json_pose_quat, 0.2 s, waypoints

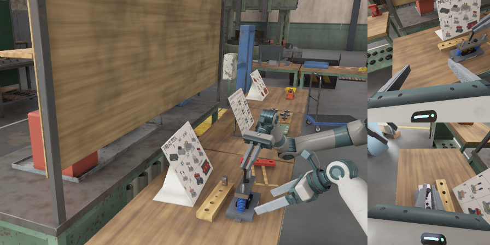R 661 67 206, 33 67 -67, 90 -44 0, 15. L 583 381 233, 72 -30 -63, -39 -92 0, 128. Base. Camera 665 1400 798, 19 -94 -29, -98 -20 2
{"right": {"position": [0.661, 0.067, 0.206], "rotation": [0.215, -0.776, -0.482, -0.345], "gripper": 0.015}, "left": {"position": [0.583, 0.381, 0.233], "rotation": [0.087, 0.884, -0.177, 0.424], "gripper": 0.128}, "base": [0.000, 0.000, 0.000]}

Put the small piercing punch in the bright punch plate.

{"right": {"position": [0.658, 0.061, 0.192], "gripper": 0.000}}
